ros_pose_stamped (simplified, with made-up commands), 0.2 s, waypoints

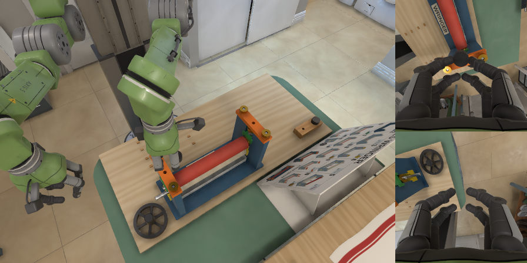R 517 -357 263, 0 1 -100, -19 -98 -1, 19, tips 18 -17 146, 18 17 147, -18 17 146, -18 -17 147. L 576 -118 282, -2 -1 -100, 93 -37 -2, 23, tips 18 19 147, 18 -20 146, -18 -8 144, -18 9 144. Base. Camera 851 -181 800, -48 26 -83, 51 86 -3
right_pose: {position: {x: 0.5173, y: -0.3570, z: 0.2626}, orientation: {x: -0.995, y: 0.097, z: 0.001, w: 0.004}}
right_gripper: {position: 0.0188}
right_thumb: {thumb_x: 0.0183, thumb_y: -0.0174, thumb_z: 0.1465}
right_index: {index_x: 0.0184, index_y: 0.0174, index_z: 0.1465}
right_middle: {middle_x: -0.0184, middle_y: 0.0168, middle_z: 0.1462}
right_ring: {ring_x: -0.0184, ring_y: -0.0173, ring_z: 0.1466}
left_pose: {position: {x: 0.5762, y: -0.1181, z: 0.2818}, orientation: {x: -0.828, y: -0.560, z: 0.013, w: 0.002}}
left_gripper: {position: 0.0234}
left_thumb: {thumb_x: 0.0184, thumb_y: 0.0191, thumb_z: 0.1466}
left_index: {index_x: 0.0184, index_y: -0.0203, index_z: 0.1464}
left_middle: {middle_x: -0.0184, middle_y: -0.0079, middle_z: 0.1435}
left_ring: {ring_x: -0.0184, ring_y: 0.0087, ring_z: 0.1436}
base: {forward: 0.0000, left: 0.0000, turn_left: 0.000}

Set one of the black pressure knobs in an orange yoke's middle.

right_pose: {position: {x: 0.5173, y: -0.3568, z: 0.2629}, orientation: {x: -0.995, y: 0.097, z: 0.001, w: 0.004}}
right_gripper: {position: 0.0190}
right_thumb: {thumb_x: 0.0183, thumb_y: -0.0179, thumb_z: 0.1463}
right_index: {index_x: 0.0184, index_y: 0.0177, index_z: 0.1466}
right_middle: {middle_x: -0.0184, middle_y: 0.0171, middle_z: 0.1463}
right_ring: {ring_x: -0.0184, ring_y: -0.0176, ring_z: 0.1462}
left_pose: {position: {x: 0.5714, y: -0.1527, z: 0.2715}, orientation: {x: -0.828, y: -0.560, z: 0.016, w: -0.007}}
left_gripper: {position: 0.0083}
left_thumb: {thumb_x: 0.0184, thumb_y: 0.0136, thumb_z: 0.1446}
left_index: {index_x: 0.0184, index_y: -0.0128, index_z: 0.1444}
left_middle: {middle_x: -0.0184, middle_y: -0.0104, middle_z: 0.1445}
left_ring: {ring_x: -0.0184, ring_y: 0.0117, ring_z: 0.1446}
base: {forward: 0.0001, left: 0.0001, turn_left: 0.000}
